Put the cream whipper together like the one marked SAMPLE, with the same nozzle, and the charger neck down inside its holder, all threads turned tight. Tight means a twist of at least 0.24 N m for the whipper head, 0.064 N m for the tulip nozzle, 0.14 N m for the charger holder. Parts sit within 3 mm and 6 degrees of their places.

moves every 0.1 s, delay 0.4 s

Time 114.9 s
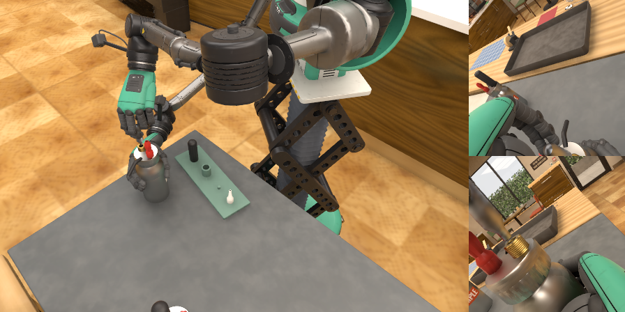C547 R450675390545526415412500453048t516513623i522575624m505578624r488582621l473587608e505640500 L446637398501600497517503598012t515468624i524440626m506442625r490459562l478460556e501569360

Rm500486497l501498501 L500501500t502495499i498507498m500499500
L500501500t502497499m500498501
Lt502497499i499506498m500498501r500500501l501501501
Rl501500500 Lt501497499i499505498r500501502l501501502
Lt501497499r500501503l501501503
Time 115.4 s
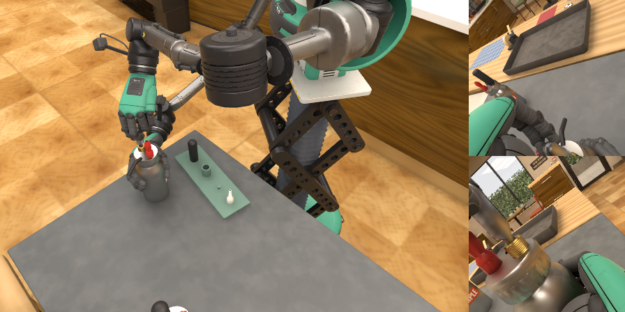C547 R450675390545526415412500453048t516513623i522575624m505578624r488582621l473587608e505640500 L446639398501600497517503598009t515466624i524440626m506445623r490458559l478459553e501570360

Lt501498499i499503499
Lt500499500i500501500r500500499l500500499
Lt501500500i500499500
Rl499500500 L500500500500499500500t500501500i500499500m500499500
L500499500500498500500t500502500i500498500m500498500r500499499
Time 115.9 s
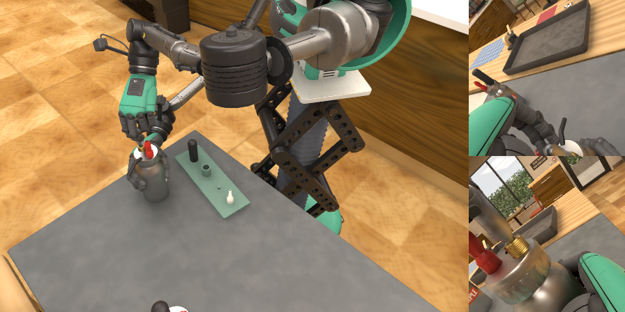C547 R450675390545526415412500453048t516513623i522575624m505578625r488582621l474587608e505640500 L446639398501600497517503598011t515468625i524441626m506443624r490459560l479460555e501570360

L500495500t500502500i500497500m500497500
L500490501t500505500i500493500m500493500r500500501l500500501
Rt502541490m500486496l499495501 L502482503500501502500t500509500i500489500m500488501r500502503l500501502e501485500
L506477506500502505500t500514500i500486500m500483501r500501505l501502503e505476499
Rl500497501 L514482513500503510500t500516500i500485500m500482501r500501505l501502503e506482497
